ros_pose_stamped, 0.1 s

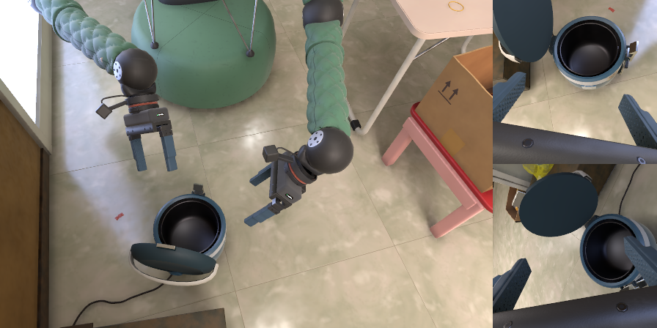R 651 -243 327, 78 -2 -63, -52 -58 -63, 110. L 772 -50 297, -3 -66 -75, -88 37 -29, 110. Camera 1077 -190 994, -49 18 -85, 27 96 5
right_pose: {position: {x: 0.6506, y: -0.2429, z: 0.3272}, orientation: {x: -0.799, y: 0.419, z: -0.388, w: 0.190}}
right_gripper: {position: 0.1100}
left_pose: {position: {x: 0.7720, y: -0.0501, z: 0.2968}, orientation: {x: 0.477, y: -0.805, z: 0.294, w: 0.194}}
left_gripper: {position: 0.1099}

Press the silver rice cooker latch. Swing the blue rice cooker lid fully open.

right_pose: {position: {x: 0.6492, y: -0.2429, z: 0.3259}, orientation: {x: -0.799, y: 0.419, z: -0.387, w: 0.189}}
left_pose: {position: {x: 0.7720, y: -0.0501, z: 0.2966}, orientation: {x: 0.477, y: -0.805, z: 0.294, w: 0.194}}
